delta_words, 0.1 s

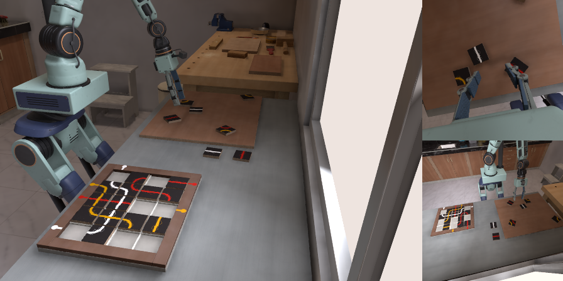R -125 490 1346, 28 96 -6, -17 -1 -98, 70. Base. Camera 573, 1 45 89, 100 -2 0

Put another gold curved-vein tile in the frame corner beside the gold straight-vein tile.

R right 13 down 6 away 53 ccw 1 tipright 2 B500500500
